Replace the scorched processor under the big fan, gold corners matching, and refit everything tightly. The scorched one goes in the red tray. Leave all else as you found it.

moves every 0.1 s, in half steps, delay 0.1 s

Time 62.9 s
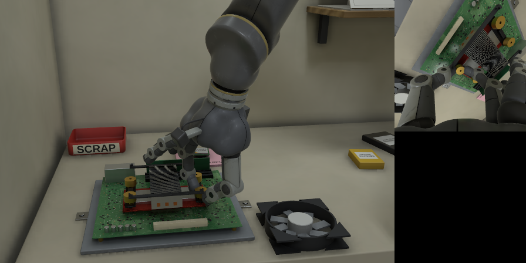C520 R501584411478596519429471564015t500479673i530611668m500518677r470612667e567439369

R501498502501468502500t500524489i500492505m500458476r500492505
Rt500528487i500492505m500455472r500492505
Rt500529486i500493504m500453470r500492504
hold
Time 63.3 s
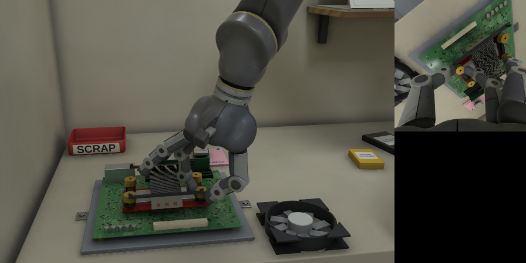C520 R501584411474596514415470544015t500479674i530601674m500518677r470602673e569436379

Rt500522490i500499500m500463480r500498501
Rt500508497i500501499m500486495r500502499
R500500500500506500500t500499500i500503499m500501500r500504498
R499500498500524500500t500498500m500502500
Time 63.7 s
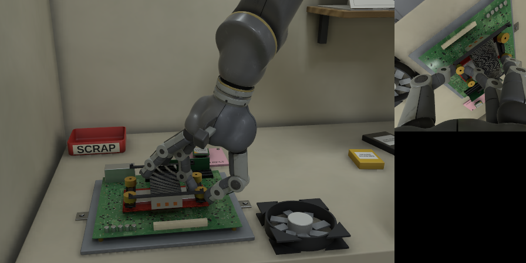C520 R501584411474596514416471545016t500479674i530598675m500518677r470598675e569436379

R499500498500544500500t500498500r500502499
R498500497500554500500
R499500498500552500500
R500498500503532500500
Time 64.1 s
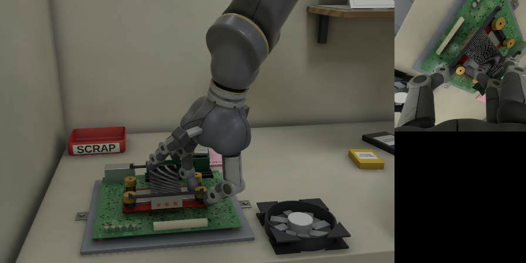C520 R501584411480596521435471571022t500476674i530600675m500521678r470601674e566439368

R500498500503510500500
R500500500
hold
Rt500496502i500524482m500497501r500524483
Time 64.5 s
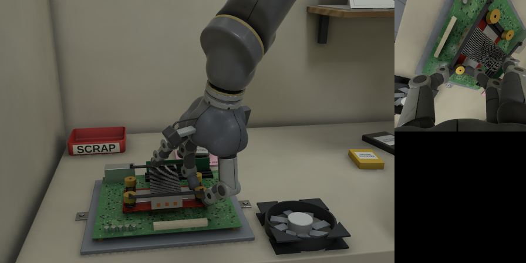C520 R500584411482596523442470576022t500476674i530600675m500521677r470601674e565441361

hold
Rt500502500i500520485m500493498r500519486
Rt500517494i500503498m500474488r500502499
Rt500530487i500494505m500458475r500492506
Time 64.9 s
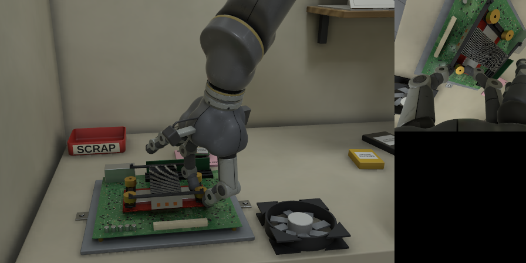C520 R500584411482595523442470576021t500475675i530623658m500519678r470623658e565441361

Rt500531485m500454470r500492506
R502498499500496500500t500531485i500492506m500453469r500492506
R503498500500476500500i500492506m500452469r500492505
R503498500500454500500i500492505r500492505
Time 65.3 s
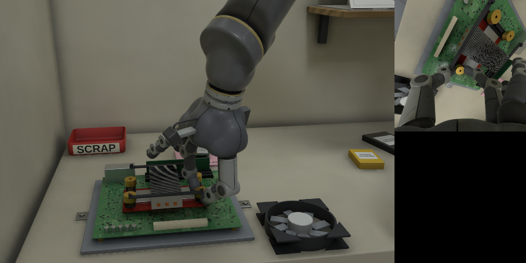C520 R500584411481596522439471574015t500479674i530615665m500517677r470614665e565441362

R501498502500444500500i500492505r500492505
R501498502500448500500i500492505r500492505
R501498502500468503500i500492505r500492505e512488545
Ri500492505r500492504
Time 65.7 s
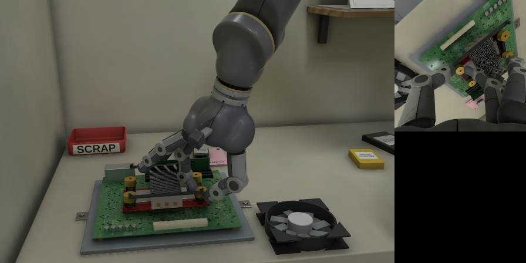C520 R501584411475596514416471546015t500479674i530605671m500517677r470604672e568437377

Ri500493503r500493504
R500498500500500500500
Ri500497501r500496502
Ri500497501
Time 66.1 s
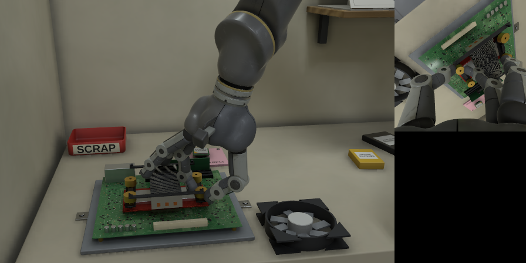C520 R501584411474596513415471545015t500479674i530597675m500517677r470597676e569436378

Rt500523490i500498501m500462479r500499500
Rt500508498i500499500m500486495r500501499
R500498500501504502500t500499500i500502499m500501500r500502499
R500500500501524502500t500498500i500502499m500502500
R499500498500546500500t500498499m500502499e488514438
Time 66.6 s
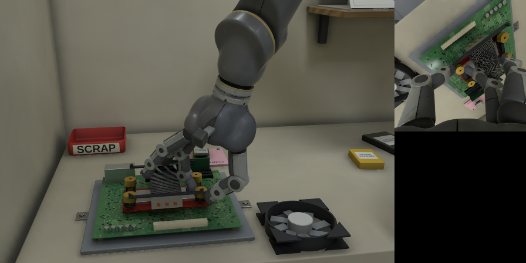C520 R501584412474596514417471548019t500477675i530596675m500519678r470596676e569436378

R498500497500558500500
R499500498502564499500
R499498498502546499500
hold
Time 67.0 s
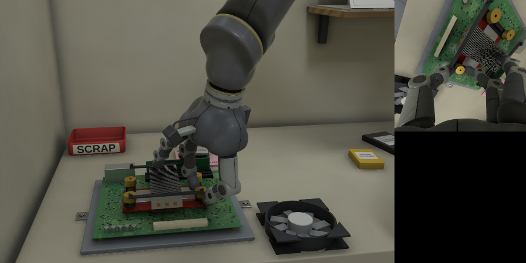C520 R500584411483596523445471578022t500476674i530597675m500521677r470597675e565441362

Rt500501500m500499500
R501500502501500502500t500502500
hold
Rt500502500
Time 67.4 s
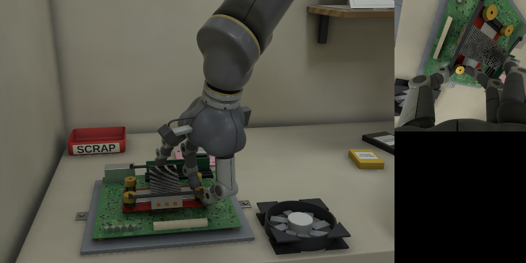C520 R500584411484596525448470580021t500476674i530597675m500521677r470597675e565443358

Rt500497502i500516491r500514493
Rt500510497i500524485m500480492r500524485
Rt500523491i500515491m500462481r500515491
Rt500531485i500498501m500454472r500502498
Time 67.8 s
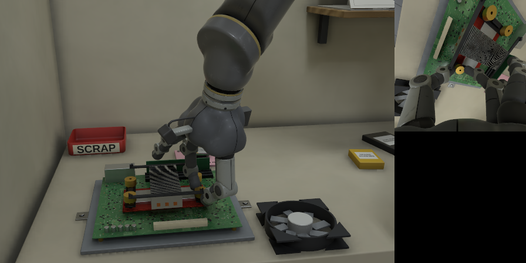C520 R500584411483595525448470580017t500477674i530613666m500518676r470612667e565443358

Ri500492505r500493505
R502502499499486498500t500531485i500492505m500455472r500492505
R503504500499466498500i500492505r500492505
R501502502500458500500i500492504r500493504
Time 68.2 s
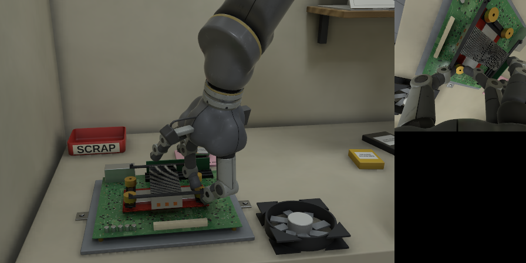C520 R500584411482596523442471576015t500479674i530607669m500517676r470608670e565442360

R501502502500456500500i500492504r500493504
R501502502500468500500i500493504r500494503
hold
Ri500495503r500496502
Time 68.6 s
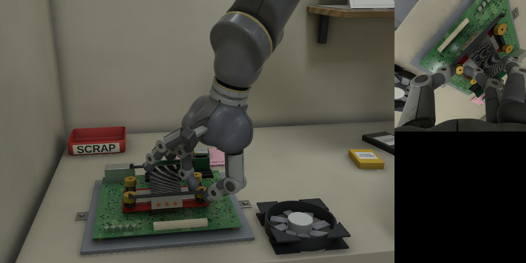C520 R501584411477596518424471558015t500479674i530599674m500517676r470600674e568438371

Rr500496502
R500502500500498500500
R500504500500480500500
R501504502500458500500e510490556
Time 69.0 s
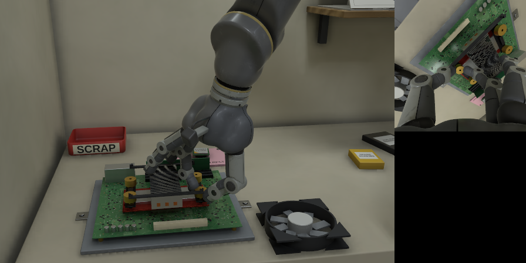C520 R500584411476596517422471556015t500479674i530595676m500517676r470596676e568438372

R501502502498460501500
R501502502498480501500
hold
hold
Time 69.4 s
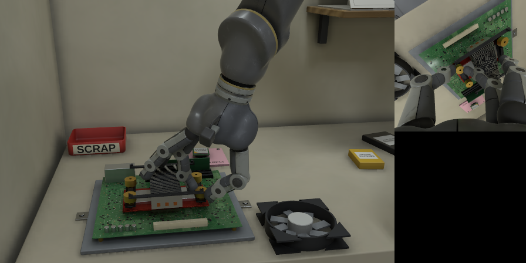C520 R501584411472595511412470537015t500479674i530595676m500517676r470596676e570436382

Rt500521491m500466483r500499500
Rt500506498m500489496
Rt500499500m500501500r500501500
R500502500t500498500m500502500r500501500
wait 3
Rm500498500
Rm500498499
hold
hold
R500488500m500498499e506496484
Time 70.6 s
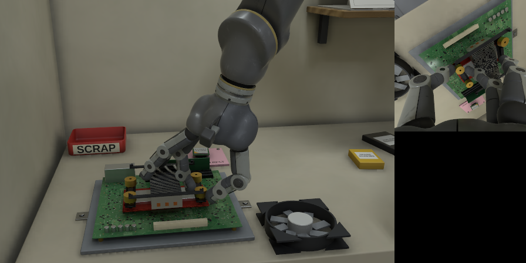C520 R501584411473596511412470537020t500476674i530595676m500520677r470596676e570436382

R500474500e515490480
R499464498e523484484
R501460502m500500501e525484487
R501466502t500500501i500515492m500504501r500514492e525486490
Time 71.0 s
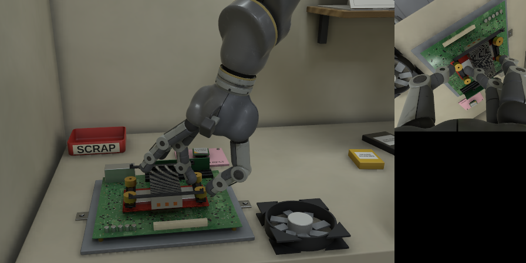C520 R501579411472595511412470537019t500476674i530595676m500518676r470596676e573434379

R500472500t500498501i500520489m500505502r500517490e519490492
R499484498i500523485m500505501r500516490e511496495
Rt500498501i500516489r500516489e503500498
Rt500498501i500511491m500502501r500513490
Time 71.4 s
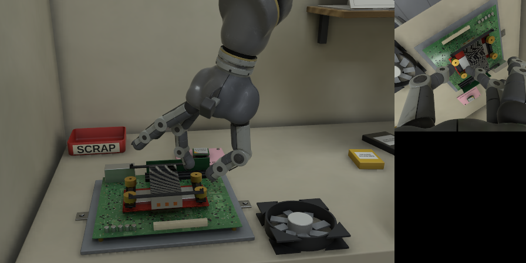C520 R501573411472595511412470538024t500475675i530612667m500522677r470611668e578431377

Rr500510492
Ri500502498m500501501
Rt500490504i500499501m500510503r500498501
Rt500469507i500492506m500527505r500487509
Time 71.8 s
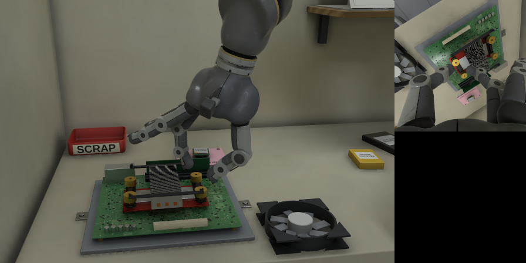C520 R501573411473596511412470538028t500474676i530620661m500525678r470622660e577431377

Rt500448504i500480513m500549503r500481513
Rt500443497i500473515m500551498r500476513
Rt500458494m500537496r500484507
Ri500488506m500523495
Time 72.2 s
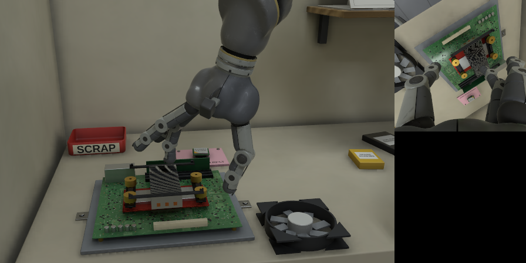C520 R501573411473596511412470538113t500432682i530603673m500567683r470600675e577431377

Rt500488496i500495502r500497500
hold
R501496502t500497499i500499500
R500480500
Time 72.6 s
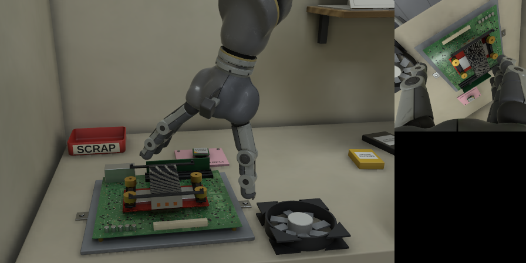C520 R501573411473596511412470538152t500408676i530590678m500590679r470590678e577431377

R500464500499504498500
R494462502498522494500
R488470504496544491500
R483484504492568489500
